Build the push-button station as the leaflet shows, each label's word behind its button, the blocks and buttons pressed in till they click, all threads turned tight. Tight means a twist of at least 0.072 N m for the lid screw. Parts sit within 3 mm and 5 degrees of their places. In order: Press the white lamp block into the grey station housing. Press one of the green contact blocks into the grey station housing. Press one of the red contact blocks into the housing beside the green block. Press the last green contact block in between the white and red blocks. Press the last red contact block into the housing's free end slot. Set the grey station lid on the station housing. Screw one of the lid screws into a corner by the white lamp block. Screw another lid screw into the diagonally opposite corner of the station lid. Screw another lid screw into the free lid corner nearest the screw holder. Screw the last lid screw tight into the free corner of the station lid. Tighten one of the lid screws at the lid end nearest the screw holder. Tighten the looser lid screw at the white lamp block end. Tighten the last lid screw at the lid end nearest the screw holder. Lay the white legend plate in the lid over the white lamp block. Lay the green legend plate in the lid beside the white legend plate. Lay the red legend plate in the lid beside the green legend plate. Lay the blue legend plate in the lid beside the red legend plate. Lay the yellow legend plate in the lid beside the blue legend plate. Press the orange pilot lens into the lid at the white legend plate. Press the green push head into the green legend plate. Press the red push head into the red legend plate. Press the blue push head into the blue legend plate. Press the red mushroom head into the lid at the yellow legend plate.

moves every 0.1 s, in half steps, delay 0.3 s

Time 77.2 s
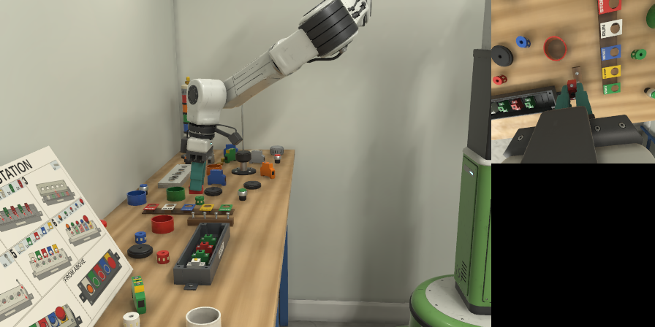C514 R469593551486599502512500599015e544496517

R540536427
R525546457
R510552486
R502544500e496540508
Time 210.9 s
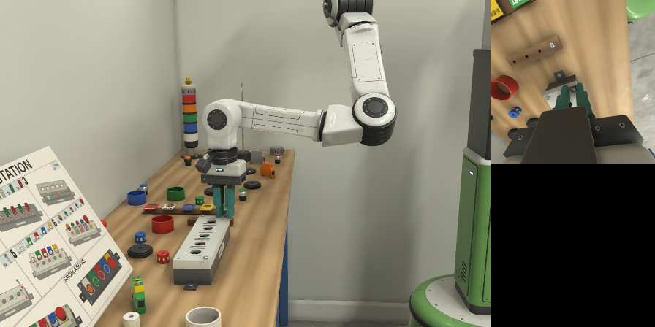C514 R485603539500600501600500491016e571549541

R500500500500392500500
R500500502500398500484
R500500500500430498500
R500500500500464498500
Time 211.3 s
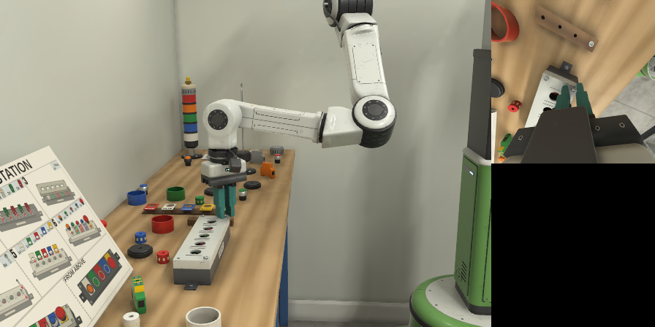C514 R485603539499600500568500573016e570552545

hold
R502500500
R502500500500500500500
hold
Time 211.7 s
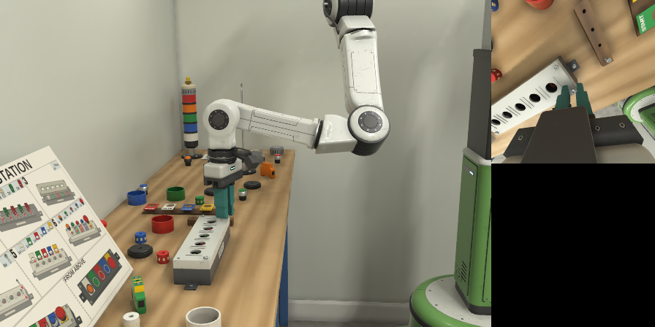C514 R485603539500600500548500588008e569556551

hold
hold
R500500500500546500500
R500500500500590500500
R500500500500606500500
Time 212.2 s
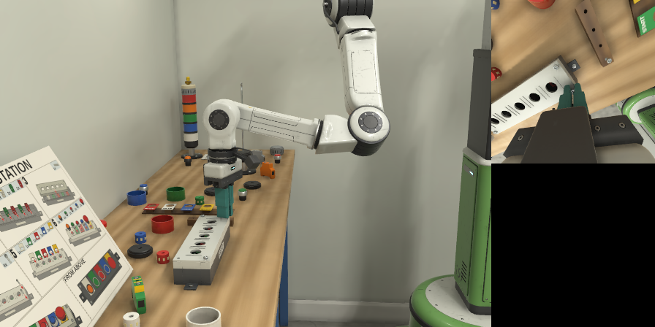C514 R485603539500600500547500588008e569556551

R500500500498608500500
R500498500498610500500
R500498500500610500500
R500498500500608500500
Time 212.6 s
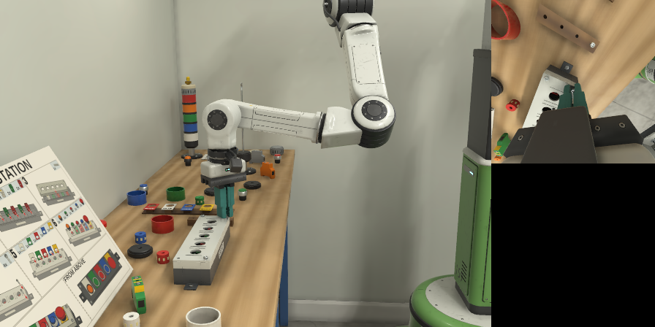C514 R485603539500600500594500534008e570547540

R500498500500608500500
R500498500500608500500
R500498500500608500500
R500498500500606500500e485448470
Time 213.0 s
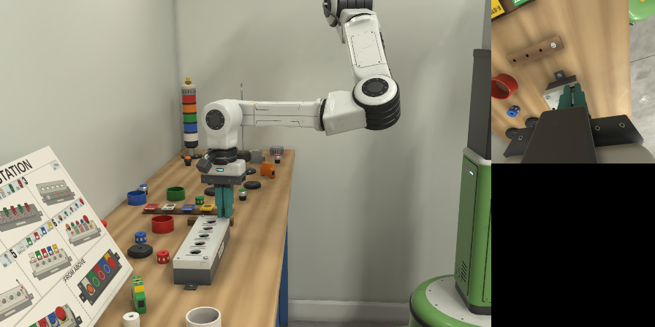C514 R485603539500600500589500455008e569534529

R500498500500606500500
R500498500500608500500
R500498500500608500500
R500498500500608500500e478450480
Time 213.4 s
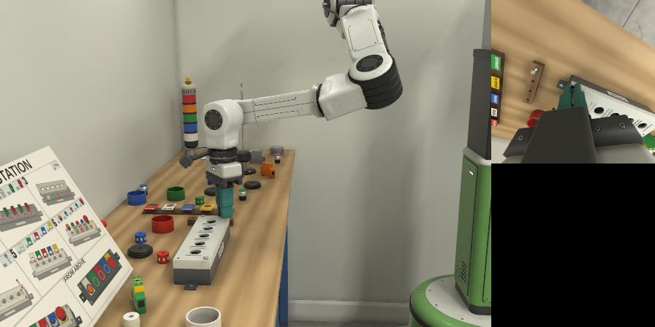C514 R485603539500600500530500404008e566522522

R500498500500608500500
R500498500500608500500
R500498500500608500500
R500498500500606500500e474454491
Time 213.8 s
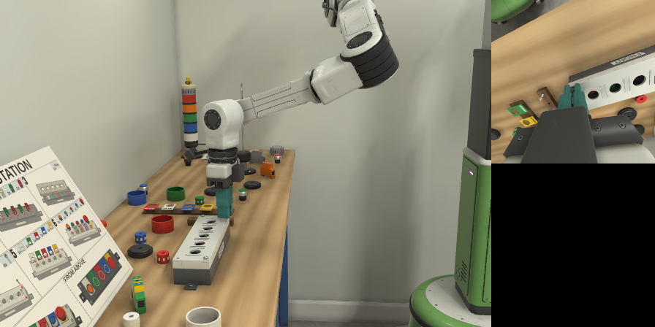C514 R485603539500600500451500413008e561511517

R500498500500606500500
R500498500500608500500
R500498500500608500500
R500498500498608500500e484474498
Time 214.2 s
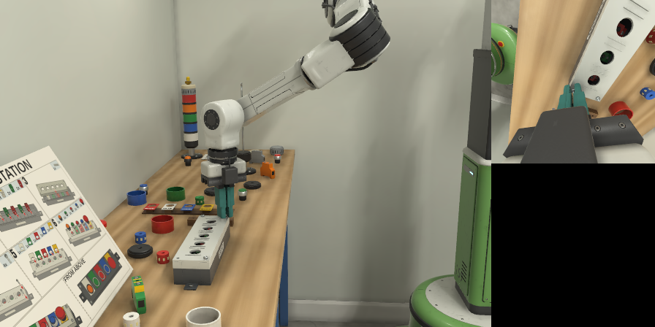C514 R485603539500600500403500475008e555500515

R500498500498608500500e492490500
R500498500500608500500e500500500
R500498500500608500500e498498500
R502498500500606500500e500500500
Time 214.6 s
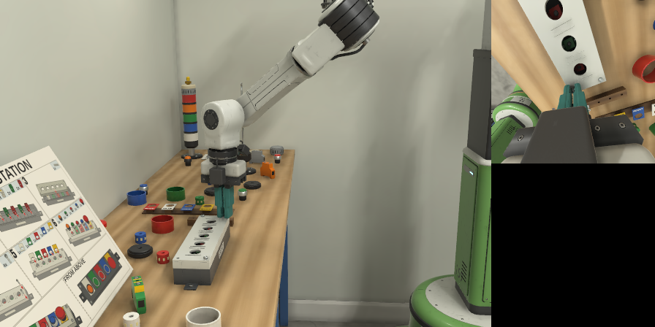C514 R485603539500600500415500553008e550494515

R502498500500606500500e502502500
R502498500500608500500e498496500
R502498500500602500510e502502500
R502498500498570500508e504504500
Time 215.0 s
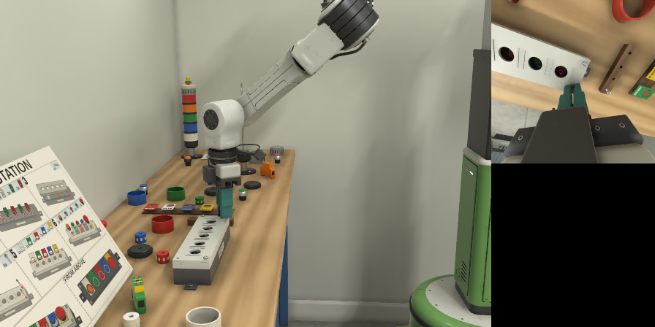C514 R485603539500600500479500598008e551494515

R500498500500536500500
R500498500500514500500
hold
hold
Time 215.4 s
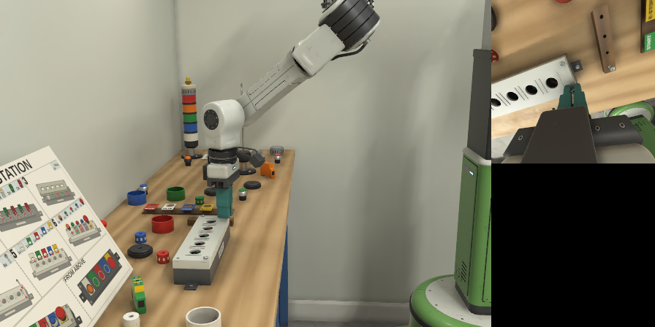C514 R485603539500600500533500594012e550494515

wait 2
R500498498498454500500e518520500
R500498498498410500500
R502498494500392500500
R502500498500390500500e532552507
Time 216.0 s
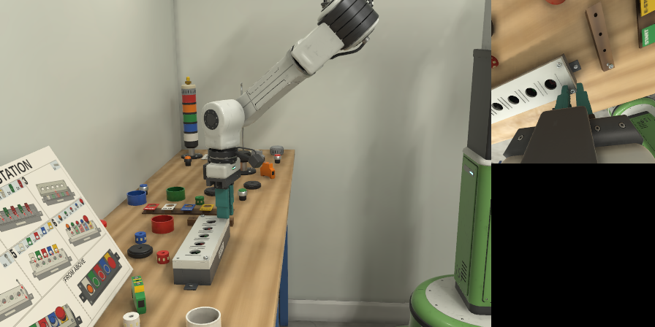C514 R485603540500600500530500595015e551495515

R500500500500392500500
R500500500500392500500
R500500500500392500500e526552513
R500500502500392500500
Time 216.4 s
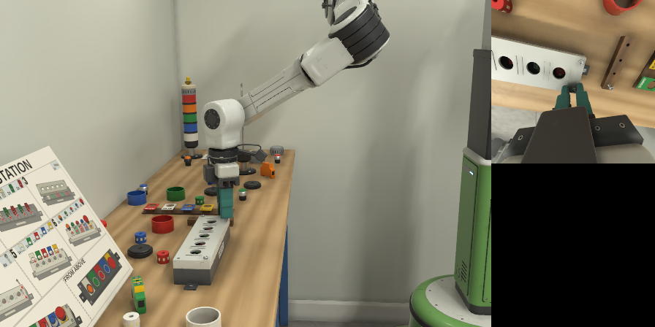C514 R485603539500600500453500589016e558505516

R500500500500392500500
R500500500500394500500e522554522
R500500500500394500500
R500500500500392500500e519556528
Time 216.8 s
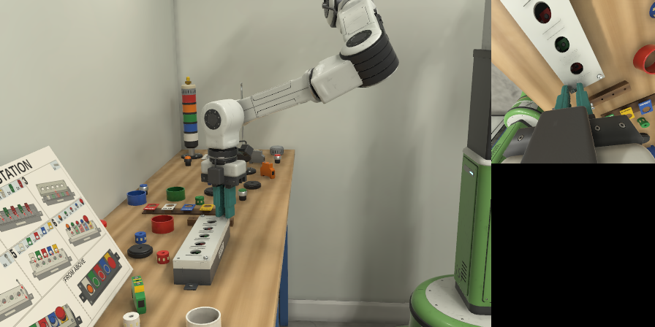C514 R485603539500600500404500527016e564516519

R500500500500392500500
R500500502500392500500e515558536
R500500500500392500500
R500500500500394500500
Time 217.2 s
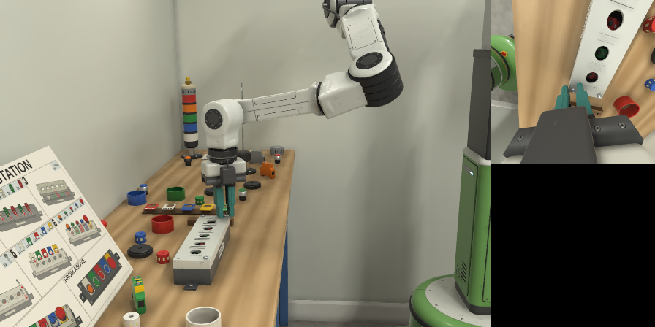C514 R485603539500600500414500449016e568528525

R500500500500394500500e505556544
R500500502500392500500
R500500502500392498500
R500500500498394498500e497534530
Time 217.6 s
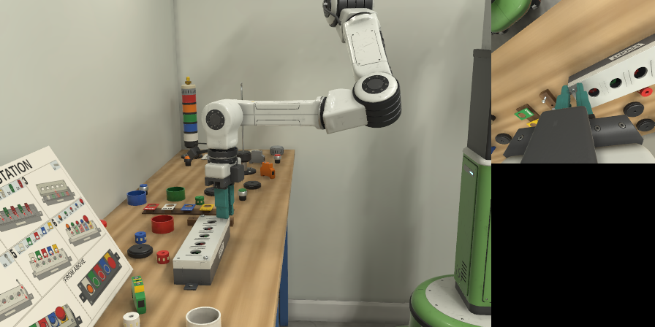C514 R485603539500600501487501401016e571540534

R500500500498394500500e498516514
R500498500500392500500e502502502
R500498500500392500500e500502502
R500500500500392500500e500500500
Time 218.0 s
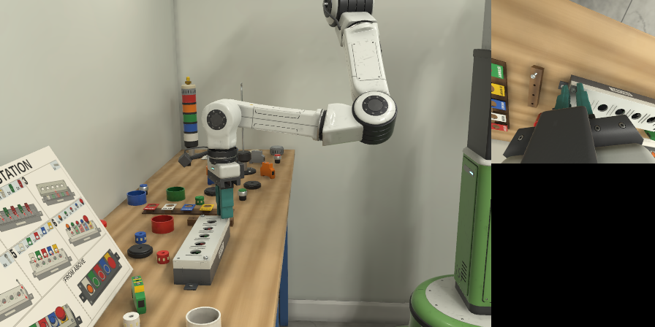C514 R485603539500600500554500416016e570548541

R500500500500392500500e500500500
R500498500500392500500e500498500
R500500500500394500500e500496496
R500500500500394500500
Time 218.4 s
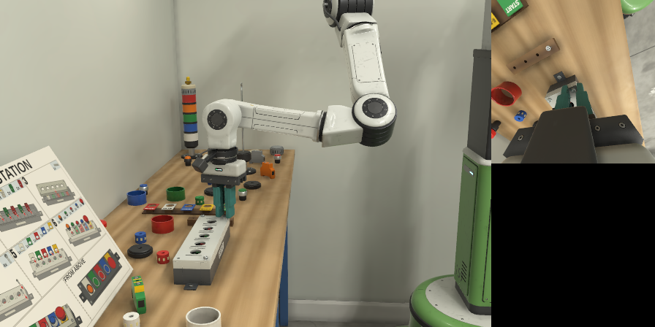C514 R485603539500600500598500482016e571548541

R500500500500392500500e493536540
R500500502500398500484
R502500500500430500500
R500500500500464500500
